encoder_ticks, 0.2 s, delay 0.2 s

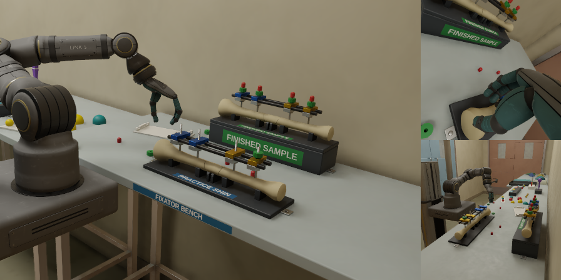R joints -92 76 -111 131 55 60 17, 396 -19 122, 0 0 -100, 53 -85 0, 33, tips 12 16 105, 20 62 105, 5 62 106. Torso joints 528. Base. Camera -392 -775 423, 76 57 -31, 62 -78 7
1002,2913,788,3541,2679,2730,2242,33,12,16,105,20,62,105,5,62,106,528,0,0,2048

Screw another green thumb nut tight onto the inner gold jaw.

918,2982,939,3568,2794,2673,2310,33,12,17,105,20,63,105,5,63,106,528,0,0,2048
